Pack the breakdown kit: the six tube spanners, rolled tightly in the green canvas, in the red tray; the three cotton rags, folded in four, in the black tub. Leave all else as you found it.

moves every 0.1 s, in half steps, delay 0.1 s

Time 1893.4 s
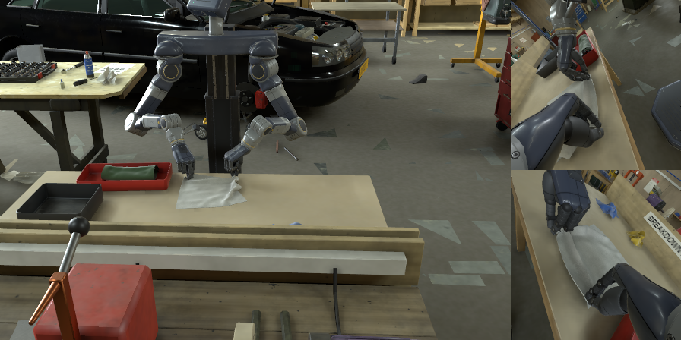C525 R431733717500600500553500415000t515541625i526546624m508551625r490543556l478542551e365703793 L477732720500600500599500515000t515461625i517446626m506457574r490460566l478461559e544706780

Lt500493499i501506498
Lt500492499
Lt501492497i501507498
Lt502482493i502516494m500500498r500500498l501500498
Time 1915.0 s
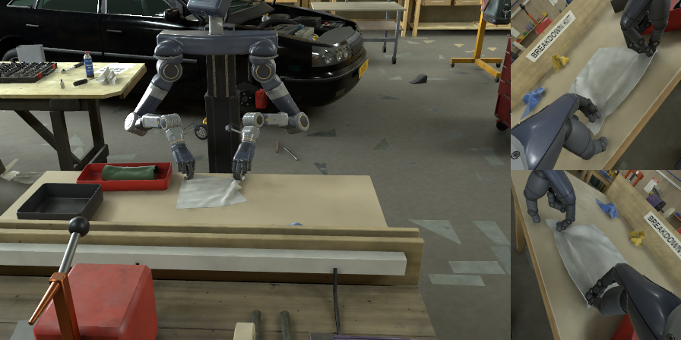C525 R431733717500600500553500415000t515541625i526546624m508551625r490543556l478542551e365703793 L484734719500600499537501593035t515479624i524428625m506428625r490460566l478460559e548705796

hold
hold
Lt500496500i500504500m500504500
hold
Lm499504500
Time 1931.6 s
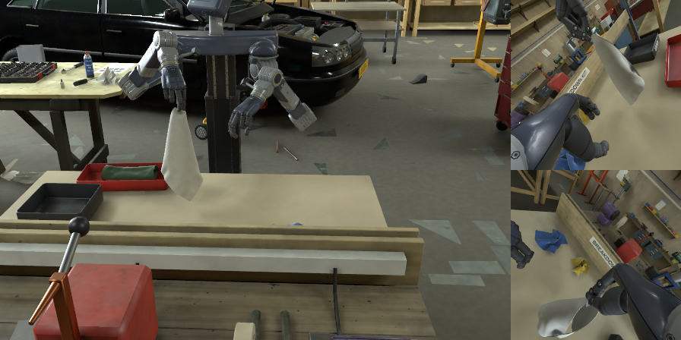C525 R435642663500600500532500405000t515541625i526546624m508551625r490543556l478542551e381639729 L486671678488598487568517571049t515486624i524420625m507421626r490460566l479461559e549679742

hold
hold
hold
hold
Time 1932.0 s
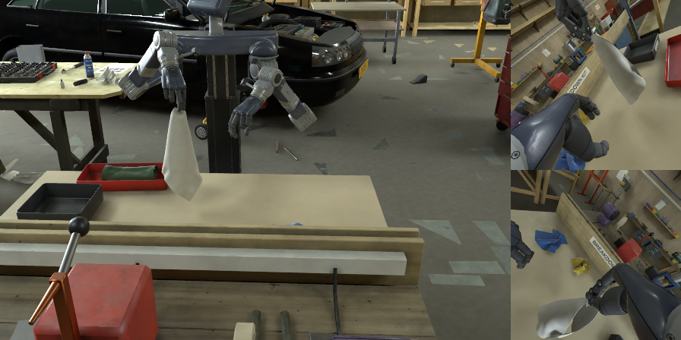C525 R435642663500600500532500405000t515541625i526546624m508551625r490543556l478542551e381639729 L486671678488598487568517571049t515486624i524420625m507421626r490460566l479461559e549679742

hold
hold
hold
hold
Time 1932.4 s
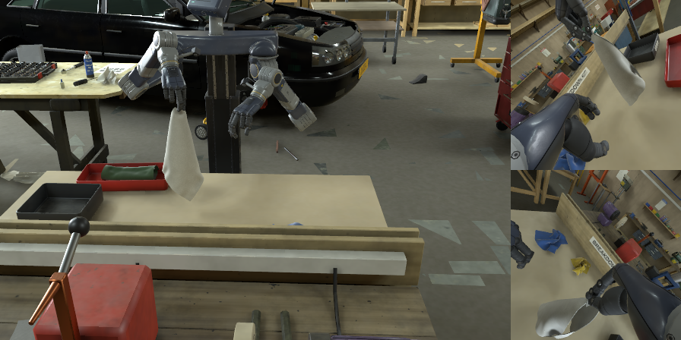C525 R435642663500600500532500405000t515541625i526546624m508551625r490543556l478542551e381639729 L486671678488598487568517571049t515486624i524420625m507421626r490460566l479461559e549679742

hold
R496498504500500506500
R493500507500502511500
R493500510499502516500
R492500512498502520500
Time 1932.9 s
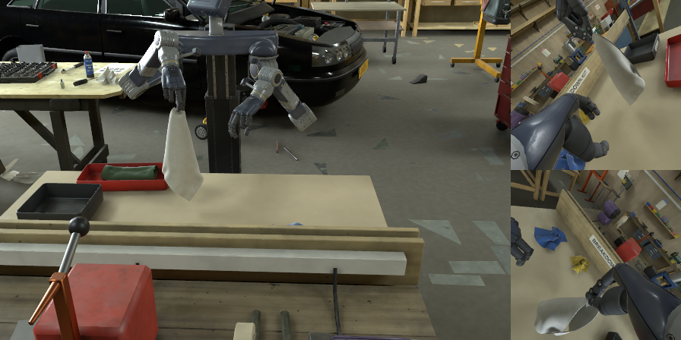C525 R434642664494600500531502405000t515541625i526546624m508551625r490543556l478542551e381637729 L486671678488598487568517571049t515486624i524420625m507421626r490460566l479461559e549679742

R492500512499502521500
R492500512499502521500
R491500510499502521500
R491500510499502521500e504480501
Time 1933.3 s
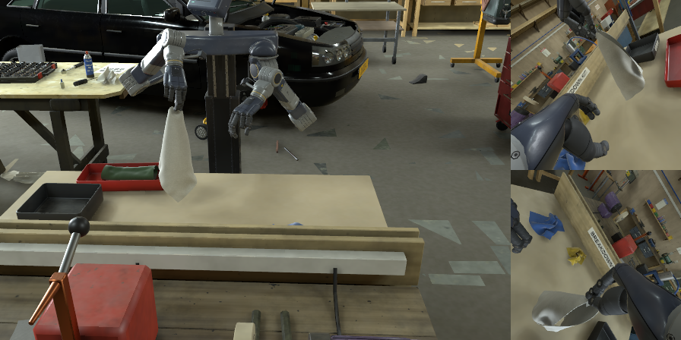C525 R431642666478598500529506405000t515542625i526546624m508551625r490543556l478542551e383634729 L486671678488598487568517571049t515486624i524420625m507421626r490460566l479461559e549679742

R489502512499500521500
R489502512499500521500
R491502513499502521500
R492500512499502521500
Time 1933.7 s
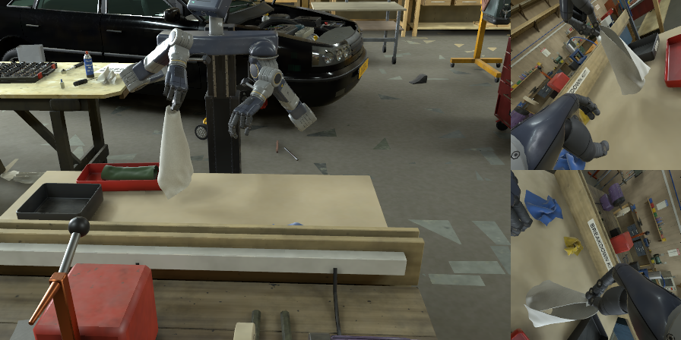C525 R429643668463593500527511404000t515542625i526546624m508551625r490543556l478542551e384630729 L486671678488598487568517571049t515486624i524420625m507421626r490460566l479461559e549679742

R491500510499502521500
R491502510499502521500
R489502512499502521500
R489502512499502521500
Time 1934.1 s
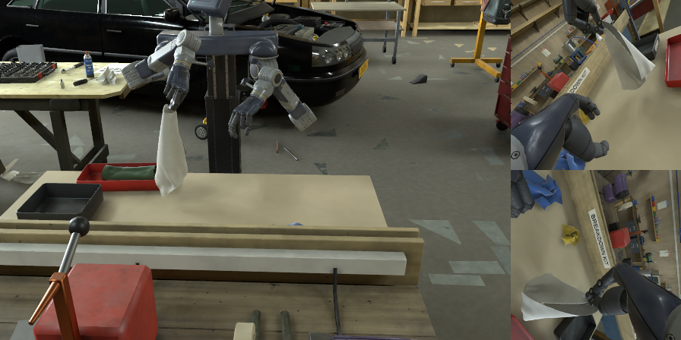C525 R426643669448586500523514404000t515542625i526546624m508551625r490543556l478542551e385628729 L486671678488598487568517571049t515486624i524420625m507421626r490460566l479461559e549679742

R491502510498502520500
R493502510499500518500
R493500510501500514500
R495500506500502508500
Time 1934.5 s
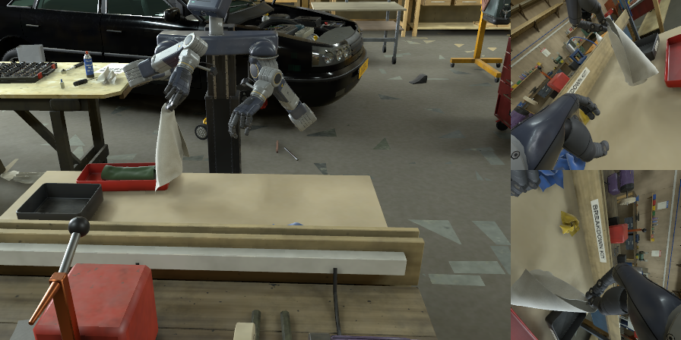C525 R424643671436577500520517404000t515542625i526546624m508551625r490543556l478542551e387627728 L486671678488598487568517571049t515486624i524420625m507421626r490460566l479461559e549679742

hold
R497500503
hold
hold
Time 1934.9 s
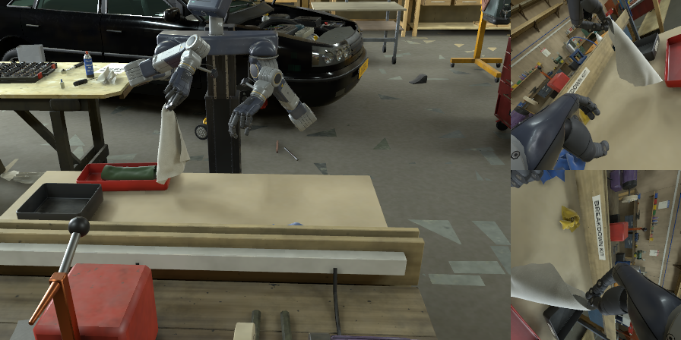C525 R423643671435576501519518403000t515542625i526546624m508550624r490543556l478542551e387627728 L486671678488598487568517571049t515486624i524420625m507421626r490460566l479461559e549679742

hold
hold
hold
hold
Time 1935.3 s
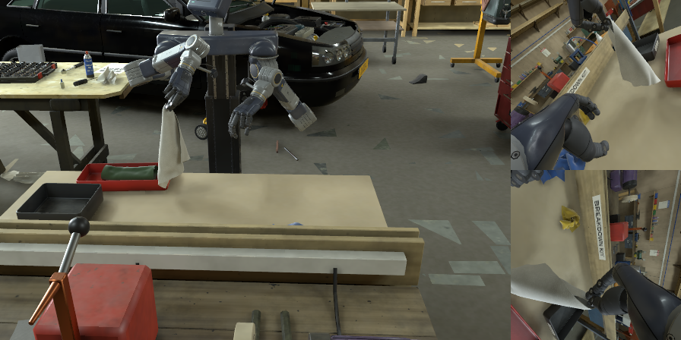C525 R423643672435576501519518403000t515541625i526546624m508550624r490543556l478542551e387627728 L486671678488598487568517571049t515486624i524420625m507421626r490460566l479461559e549679742

hold
hold
hold
hold
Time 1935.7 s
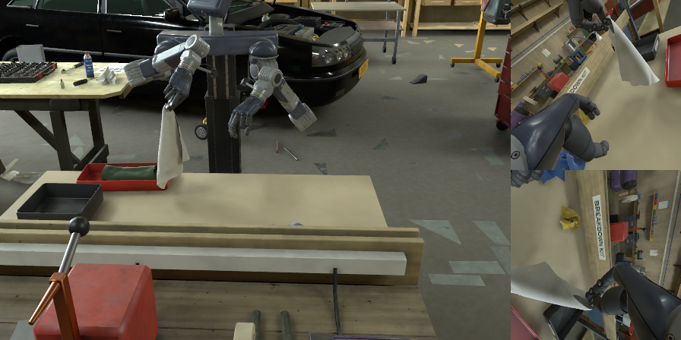C525 R423643672435576501519518403000t516541625i526546624m508550624r490543556l478542551e387627728 L486671678488598487568517571049t515486624i524420625m507421626r490460566l479461559e549679742

Rm497488494
hold
hold
hold
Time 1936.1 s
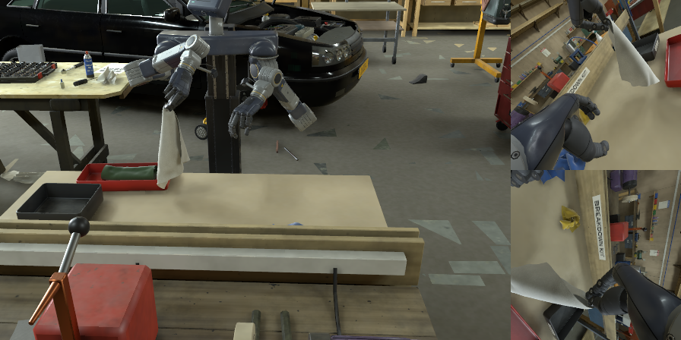C525 R423643672435576501519518403000t515542625i526546624m505549624r490543556l478542551e387627728 L486671678488598487568517571049t515486624i524420625m507421626r490460566l479461559e549679742

Rm500488494
hold
hold
hold
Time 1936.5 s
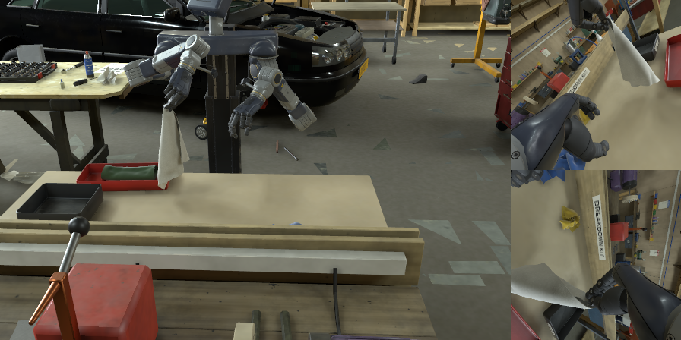C525 R423643672435576501519518403000t515542625i526546624m505549624r490543556l478542551e387627728 L486671678488598487568517571049t515486624i524420625m507421626r490460566l479461559e549679742

hold
hold
hold
hold
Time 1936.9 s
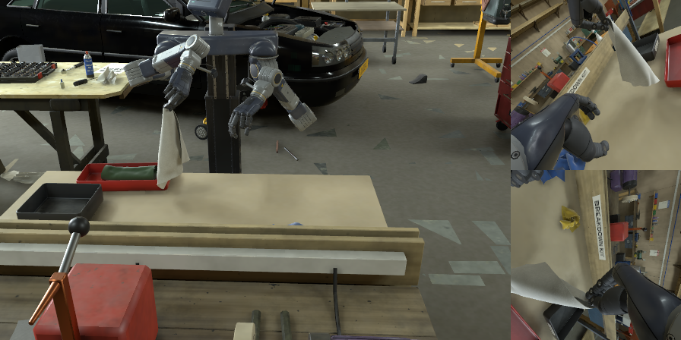C525 R423643672435576501519518403000t515542625i526546624m505549624r490543556l478542551e387627728 L486671678488598487568517571049t515486624i524420625m507421626r490460566l479461559e549679742

hold
hold
hold
hold
R500498503499498501500 L497500503t500499500i500501500m500502499
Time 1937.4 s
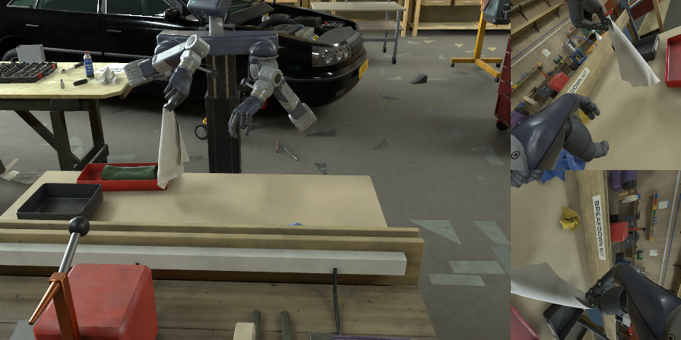C525 R423643672435576501519518403000t515542625i526546624m505549624r490543556l478542551e387627728 L486671678488598487568517571049t515486624i524420625m507421626r490460566l479461559e549679742

R499498504499494501500 L494502503502498504500t500495500i500505500m500506499
R499498504500488500500 L493504502506496508500
R500500506500484500500 L490506502508496512500t500495500i500505500m500504500
R500500506500480500500e478502507 L487508502509494514500t499500500i500501500m499500500
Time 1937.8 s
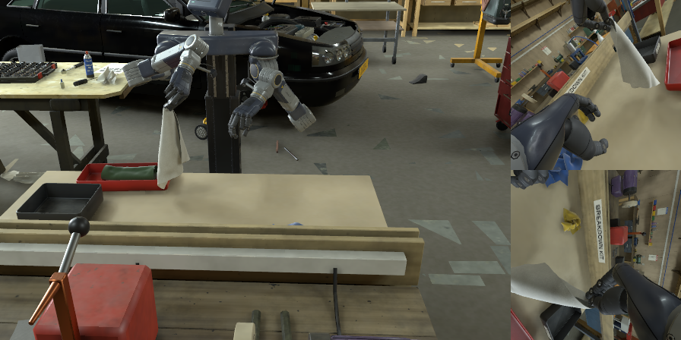C525 R424643672434575495527518405000t515542625i526546624m505549624r490543556l478542551e385628729 L484673678483598491565519573039t515481624i524425625m507427625r490460566l479461559e548681743

R500500506500478500500 L487508502509494514500t500495500i500503500m500502500r500500499l500500499
R497498506500478500500 L487506502511494515500t500498500i500502500m500501500r500500501l501500500
R497500506499478499500 L487508502511494515500t500494499i500503499m500503499r500499500
R499500504501478499500 L487508502509492517500t500501500i499500500m500500501r500500501l500500501
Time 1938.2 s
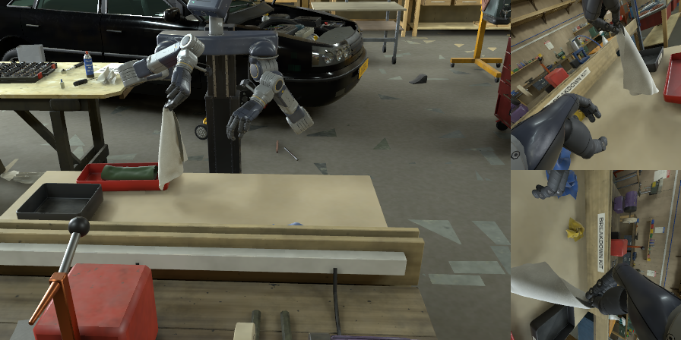C525 R424643672436575484542517411000t515543625i526546624m505549624r490543556l478542551e379629731 L481674678472596497560520578034t515477624i524428625m506428625r490460566l479461559e546684744

R500500506501478499500 L487508502509492517500t500501500i500499500
R500500506500480500500 L487508502509494514500m500499501
R497500506500480500500 L487510502509494514500
R500498506500478500500 L487510502511494515500
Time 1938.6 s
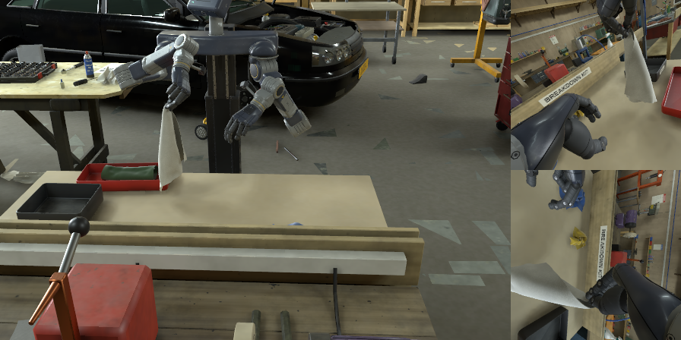C525 R424644672440576474556518419000t515543625i526546624m505549624r490543556l478542551e375631732 L478676678461592502553520582035t515478624i524427625m506428626r490460566l478461560e544688746

R499500504500478500500 L487510502511494515500
R499500504500478500500 L487508502508494515500
R497500506500478500500 L487508502509494517500
R500500506500478500500 L487508502511494515500
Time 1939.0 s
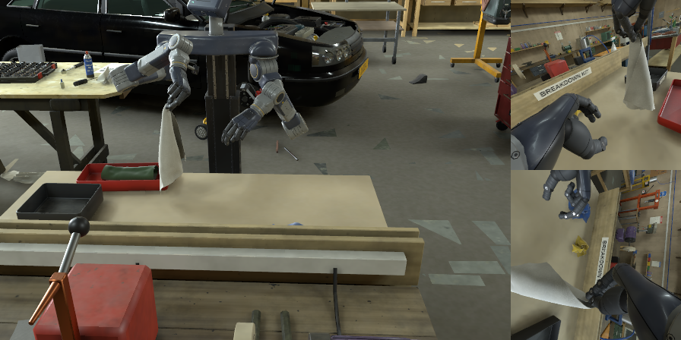C525 R424644672445575465569518430000t515543624i525546624m505549624r490543556l478542551e371634734 L475678678450586507547520586035t515478624i524427625m506428626r490460566l478461560e541691748

R500498506500478500500e479506511 L487510502511494515500
R500498506500478500500 L486510503509494514500
R499498504500480500500 L486510503509492514500
R499500504500478500500 L487508502509494517500
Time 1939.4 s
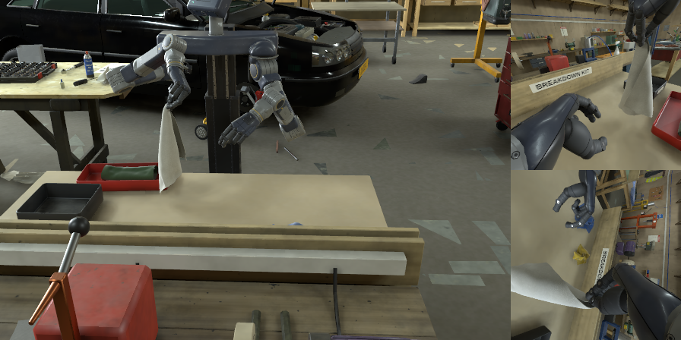C525 R424644672451575456580518442000t515543624i525545624m505549624r490543556l478542551e367636736 L472681679441580511540518590035t515478624i524427625m506428626r490460566l478461560e539695751

R497500506500478500500 L487508502509494517500
R499500504500478500500 L489510503511494515500
R499500504500478500500 L489510503511494515500
R499500504500478500500 L487510502509494514500
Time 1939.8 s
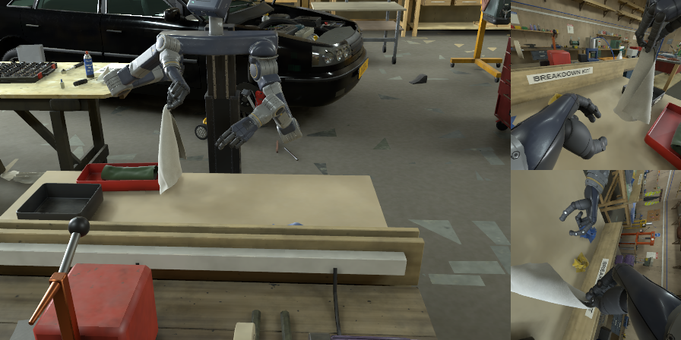C525 R424644673459575448588518456000t515544624i525545624m505550625r490543556l478542551e364639737 L469683679431571514534515593035t515478624i524427625m506428626r490460566l478461560e536698754

R499500504500478500500 L487510502509492514500
R499498504500478500500 L487510502509492517500
R499500504500478500500 L486510503509494517500
R499500504500478500500 L486510503511494515500e495510514
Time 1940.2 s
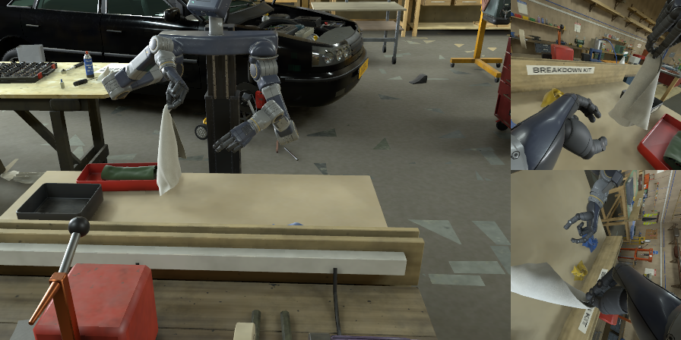C525 R425644673468575442594518472000t514544624i525545624m504550625r490543556l478542551e362643739 L465685679422561515528512595035t515478624i524427625m506428626r490460566l478461560e533702757

R499500504500480500500 L489510503511494515500
R499500504500480500500 L489510503511494515500
R499500504500478500500 L486510503508494515500
R499498504500478500500 L486510503508494515500
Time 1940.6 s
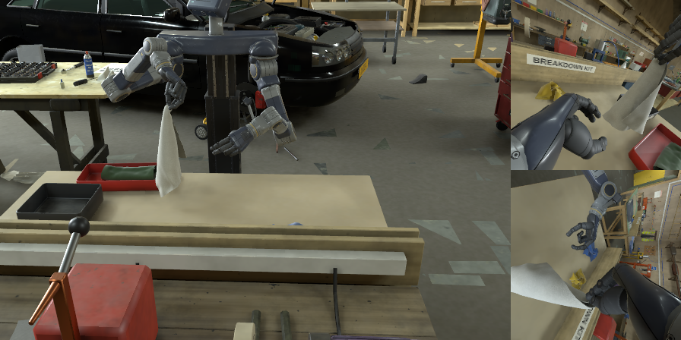C525 R425644673478575438598518487000t514544624i525545624m504550625r490543556l478542551e361645740 L462687679415551515522508597035t515478624i524427625m506428626r490460566l478461560e531705761

R500498503500478500500 L487510502511494515500
R500500503500478500500 L489510503511494515500
R500500503500480500500 L489510503509494514500
R499500504500482500500e499504501 L489510503508494512500
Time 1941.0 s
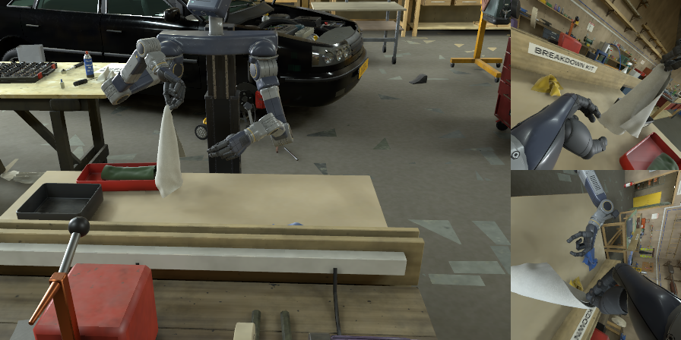C525 R425645673488575435598518503000t514544624i525544624m504550625r490543556l478542551e361647740 L459689679409540515517503598035t515478624i524427625m506428626r490460566l478461560e528707765

R499498504500486500500 L492506503506496511500
R500498503500490500500 L494504503505496507500
hold
hold
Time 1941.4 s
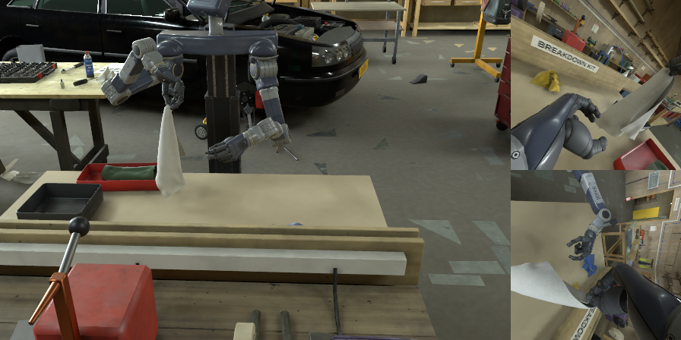C525 R425645673494576435598518511000t514544624i525544624m504550625r490543556l478542551e360648740 L458690679407534513514500599035t515478624i524427625m506428626r490460566l478461560e526708767

hold
hold
hold
hold
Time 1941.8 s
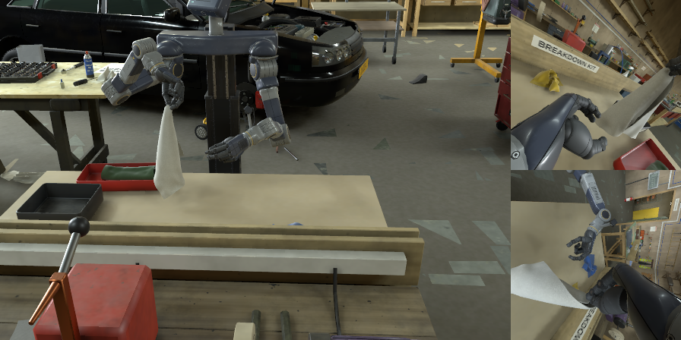C525 R425645673494576435598518511000t514544624i525544624m504550625r490543556l478542551e360648740 L458690679407534513514500599035t515478624i524427625m506428626r490460566l478461560e527708767

hold
hold
hold
hold
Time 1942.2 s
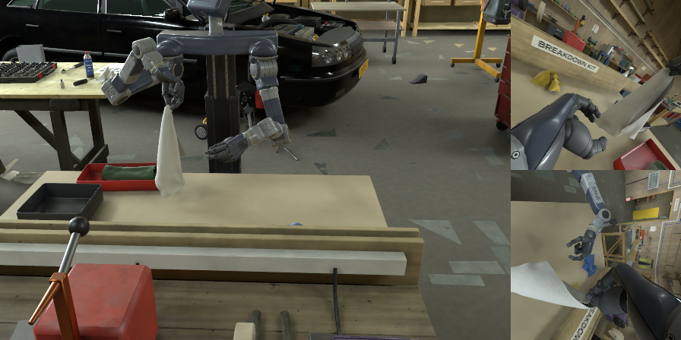C525 R425645673493576435598518511000t514544624i525544624m504550625r490543556l478542551e360648740 L458690679407534513514500599035t515478624i524427625m506428626r490460566l478461560e527708767

hold
hold
hold
hold
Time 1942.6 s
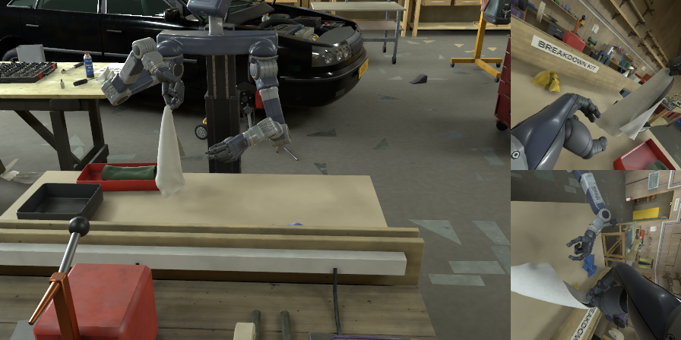C525 R425645673493576435598518511000t514544624i525544624m504550625r490543556l478542551e360648740 L458690679407534513514500599035t515478624i524427625m506428626r490460566l478461560e527708767

hold
hold
hold
hold
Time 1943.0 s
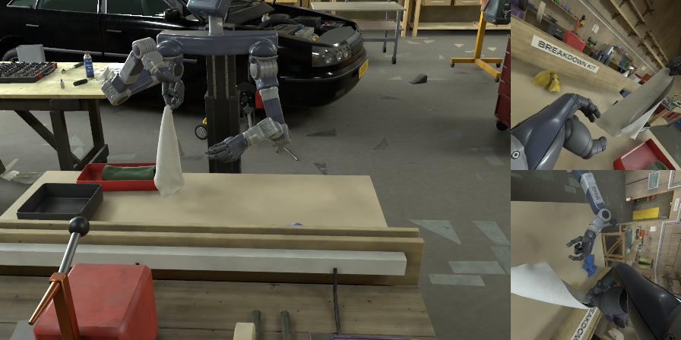C525 R425645673493576435598518511000t514544624i525544624m504550625r490543556l478542551e360648740 L458690679407534513514500599035t515478624i524427625m506428626r490460566l478461560e527708767

hold
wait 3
L494498503500502500500t500498500i500501500m500503499
L487496502500506500500i500500501m500502499
L479494502500508500500t500492499i499503500m500505499r500500498l501500498
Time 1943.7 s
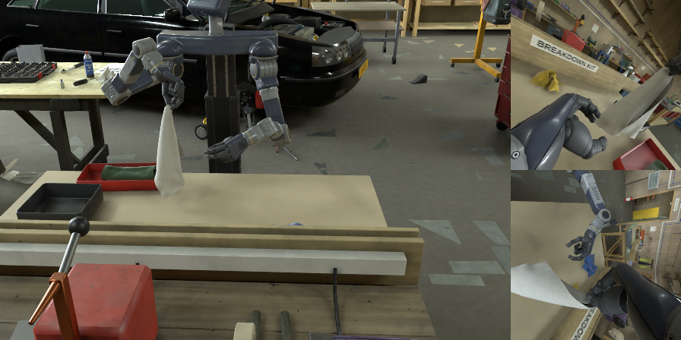C525 R425645673493576435598518511000t514544624i525544624m504550625r490543556l478542551e360648740 L457690679407534515516500599033t515477624i524428625m506430625r490460566l478461560e527708766

L476494502500508500500t500500501i500501500m500501500r500499500l501500500
L475494504500508500500t500493499i500504499m500504499r500500499l500500499
L476494502500508500500t500502500i500502500m500499500r500500501l500500501
L475494504500510500500t500501500
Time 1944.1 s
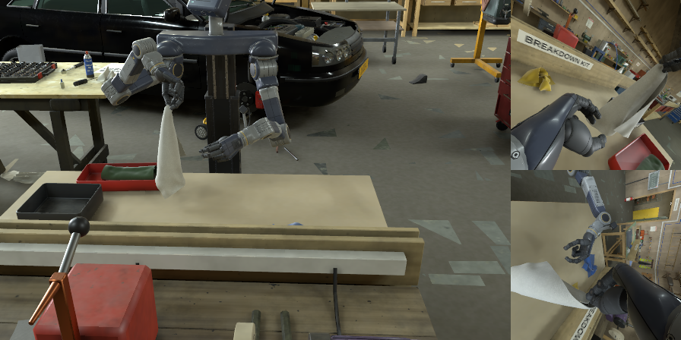C525 R425645673493576435598518511000t514544624i525544624m504550625r490543556l478542551e360648740 L451689680409534521522500597025t515472624i523431625m506433624r490460565l479461559e526706762

L476494502499510501500m500498501
L475496501499508501500
L475494501500508500500
L475494504500508500500
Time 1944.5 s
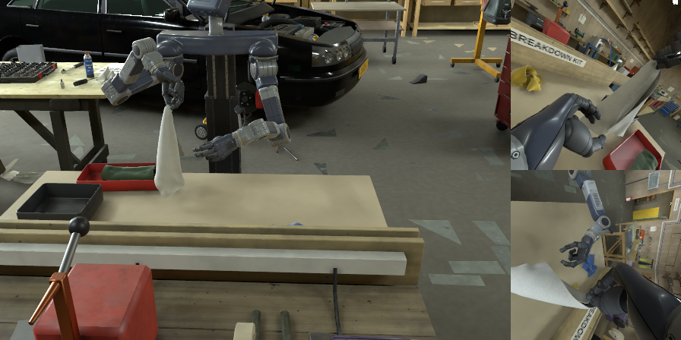C525 R425645673493576435598518511000t514544624i525544624m504550625r490543556l478542551e360648740 L445688680410534528529500596028t515475624i523431625m506431625r490460566l479461560e525704757

L476496505500508500500
L475500507500506500500
L476502508500504500500
L478502509
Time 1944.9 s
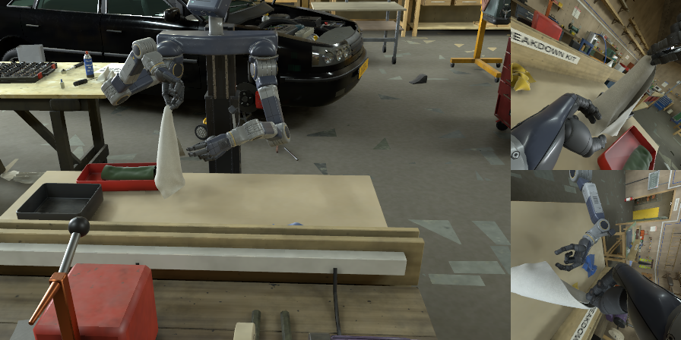C525 R425645673493576435598518511000t514544624i525544624m504550625r490543556l478542551e360648740 L440688681412534532534500594028t515475624i523431625m506431625r490460566l479461560e524703755

L476502511500502500500
L476504511
L478504509500502500500
L478504512
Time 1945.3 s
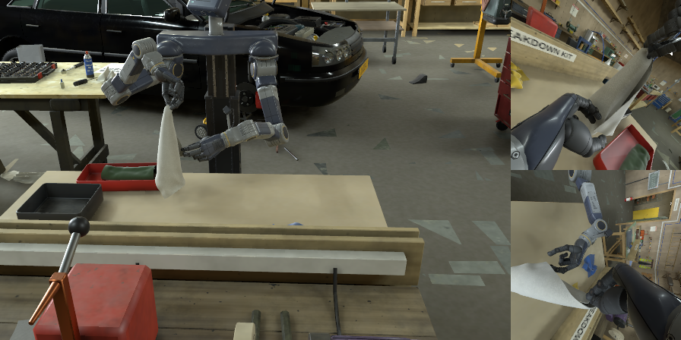C525 R425645673493576435598518511000t514544624i525544624m504550625r490543556l478542551e360648740 L435689683412534533535500594028t515475624i523431625m506431625r490460566l479461560e522703755

L478504512
L479504511500502500500
L481504509
L486504506
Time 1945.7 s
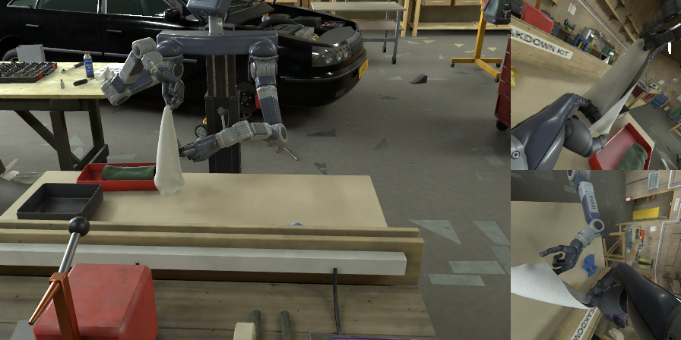C525 R425645673493576435598518511000t514544624i525544624m504550625r490543556l478542551e360648740 L430690685413534534537500593028t515475624i523431625m506431625r490460566l479461560e520703755

L492502506
L496500504
Le507496495
hold
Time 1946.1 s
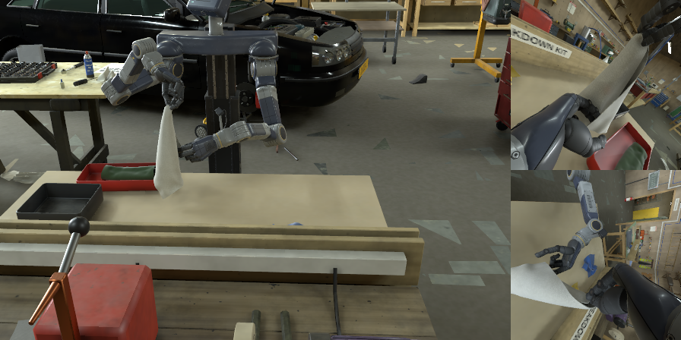C525 R425645673493576435598518511000t514544624i525544624m504550625r490543556l478542551e360648740 L428690685413534535537499593028t515475624i523431625m506431625r490460566l479461560e521703754

hold
hold
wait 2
Lt500499500i500501500m500502500
Lt500495500i500504500m500505500
